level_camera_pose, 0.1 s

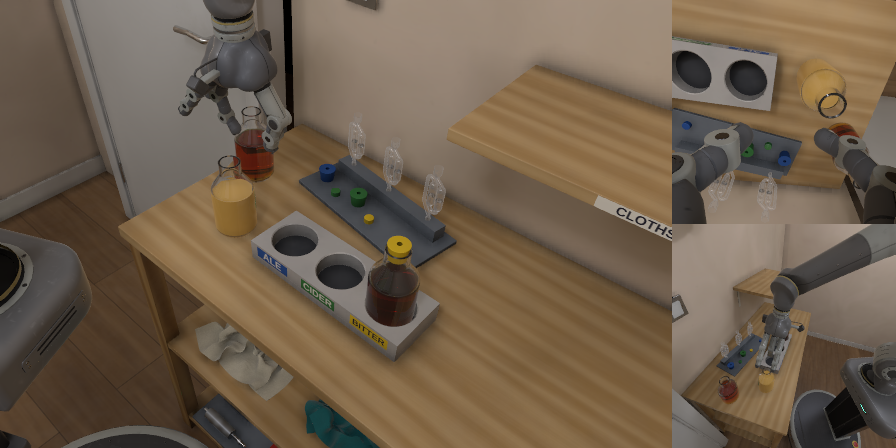R -124 496 775, 5 99 9, -81 -1 59, 57, tips 0 -41 176, 30 124 157, 0 39 178, -30 125 157. Base. Camera 754, 2 67 74, 100 -3 0
R469624444505599509419499559057t500500500i500500500m500500500r500500500 B500500500

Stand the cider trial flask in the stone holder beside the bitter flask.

R460629451506599511422498563058r500499500
